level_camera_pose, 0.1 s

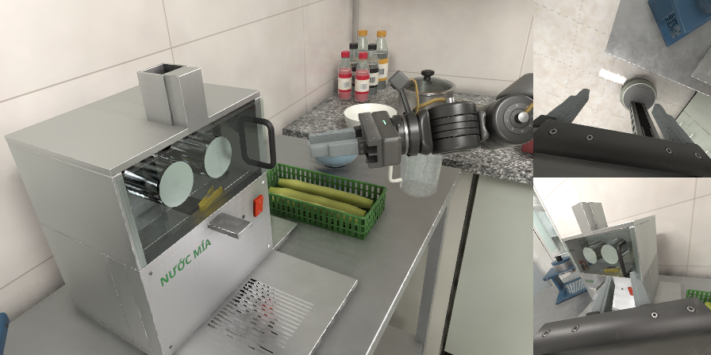R 60 289 612, -99 9 7, 7 0 100, 28. L -176 116 -94, 0 100 0, 42 0 91, 110. Camera 548, -4 49 87, 100 7 0
R515572403401509507507500600028 L456529227500600500542500591110

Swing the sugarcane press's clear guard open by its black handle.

L456529226
